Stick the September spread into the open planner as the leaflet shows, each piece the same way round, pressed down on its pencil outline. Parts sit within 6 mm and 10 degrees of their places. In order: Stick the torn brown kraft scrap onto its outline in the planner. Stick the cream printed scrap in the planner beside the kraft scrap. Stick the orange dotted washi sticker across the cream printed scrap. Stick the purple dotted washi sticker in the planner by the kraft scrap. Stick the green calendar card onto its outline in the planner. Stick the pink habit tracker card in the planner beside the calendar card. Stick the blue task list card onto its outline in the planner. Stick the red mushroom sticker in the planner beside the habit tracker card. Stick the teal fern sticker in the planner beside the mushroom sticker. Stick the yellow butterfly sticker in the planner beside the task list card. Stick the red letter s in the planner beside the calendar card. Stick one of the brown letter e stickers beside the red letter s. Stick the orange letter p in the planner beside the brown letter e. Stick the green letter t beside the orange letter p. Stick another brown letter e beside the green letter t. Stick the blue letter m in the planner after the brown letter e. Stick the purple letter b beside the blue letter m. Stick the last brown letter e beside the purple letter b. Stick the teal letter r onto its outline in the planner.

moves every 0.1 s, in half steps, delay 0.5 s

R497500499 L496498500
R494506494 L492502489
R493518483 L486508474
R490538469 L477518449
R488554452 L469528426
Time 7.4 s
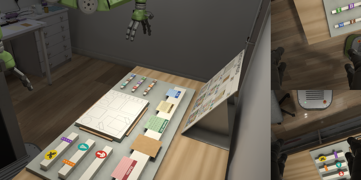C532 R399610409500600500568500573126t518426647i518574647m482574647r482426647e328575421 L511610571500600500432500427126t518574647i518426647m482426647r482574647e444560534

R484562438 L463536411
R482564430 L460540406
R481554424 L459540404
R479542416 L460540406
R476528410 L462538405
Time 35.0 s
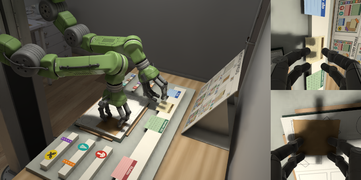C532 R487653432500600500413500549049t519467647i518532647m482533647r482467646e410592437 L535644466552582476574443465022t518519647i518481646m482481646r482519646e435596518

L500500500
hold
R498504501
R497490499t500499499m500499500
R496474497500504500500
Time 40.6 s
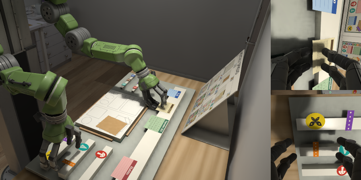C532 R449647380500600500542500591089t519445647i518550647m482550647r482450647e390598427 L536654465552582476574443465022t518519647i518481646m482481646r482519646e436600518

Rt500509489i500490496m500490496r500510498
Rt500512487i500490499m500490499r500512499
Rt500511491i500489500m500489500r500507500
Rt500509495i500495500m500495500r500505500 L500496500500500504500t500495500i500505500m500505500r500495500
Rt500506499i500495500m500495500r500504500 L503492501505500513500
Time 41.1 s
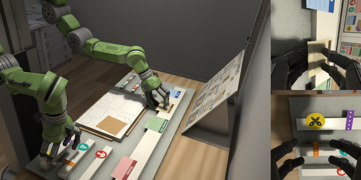C532 R449647380500600500542500591061t519456646i518533634m482533634r482468633e390598427 L539655464552582476574443465022t518519647i518481646m482481646r482519646e439600517

Rt500505500r500503500 L504488500510500522500t500495500
Rt500507500 L504488498515500528500t500495500i500505500m500505500r500495500
Rt500506500 L502490499515500531500t500495500i500505500m500505500r500495500
Rt500506500 L504490498515500531500t500495500i500505500m500505500r500495500
Rt500501499i500497499m500497499r500503499 L504492498515500531500t500495500i500505500m500505500r500495500
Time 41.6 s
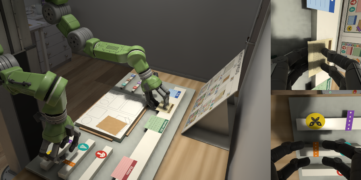C532 R449647380500600500542500591031t519472631i518519631m482519631r482480631e390598427 L539655464551583476575444465021t518518647i518481646m482481647r482519647e439599516

Rt500504497i500492496m500492496r500508496 L502492499515500531500t500495500i500505500m500505500r500495500
Rt500501499i500498499m500498499r500501499 L500494500513500525500t500496500i500505500m500505500r500495500
Rt500501501i500502501m500502501r500498501 L501496502507500512500t500498499i500504499m500504499r500497499
Lt500492496i500512494m500512494r500489494
Rt500500501 Lt500486492i500521488m500520488r500481489
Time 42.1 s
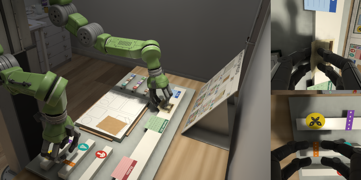C532 R449647380500600500542500591019t519482631i518517631m482517631r482483631e390598427 L540653463526596487586471459004t518509647i518489647m482489647r482510647e453591509

L496496502t500484491i500523487m500522487r500478487
L496490502
L496484502i500521488
L498478501
L500466500
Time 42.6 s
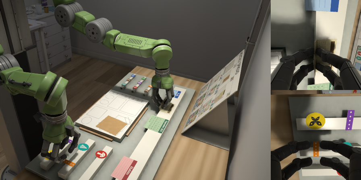C532 R449647380500600501542500591016t519483631i518515630m482516630r482484630e390598427 L540652463512599494589486457000t518506646i518493646m482494646r482506646e464583504

L504446498497500495500
L504426495495500491500
L496444497496500493500
L489454488499500494500
L465470474
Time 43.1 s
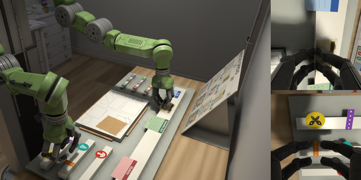C532 R450648380500600501542500591017t519483631i518516631m482516631r482484631e390598427 L540652463512599494589487457000t518505646i518494646m482494646r482506646e463583504

L441486459500502500500
Re502502499 L421496447501504502500e459502488
L409500442502504504500
L407502439500504504500
L408504441501504506500
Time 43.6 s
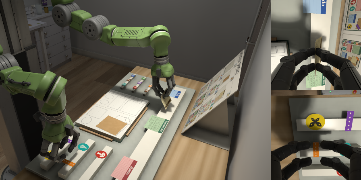C532 R449647380500600500542500591017t519483631i518516631m482516631r482484631e390598427 L539637461518598491588480458000t518504646i518494646m482494645r482505645e461581504

L410504440503504505500
L413504440502504504500
L417506445500504504500
L431510458502502508500
L454516475507502512500
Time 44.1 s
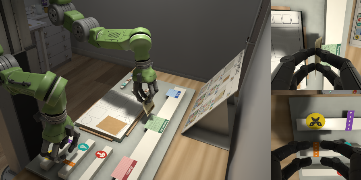C532 R449647380500600500542500591017t519483631i518516631m482516631r482484631e390598427 L517637446516598492587482455000t518504646i518494646m482494645r482505645e450583502

L475524491509502516500
L488528500509500520500
L496526505509500520500
L496520505510500518500
L496516505509500516500i500522487m500522488r500480489
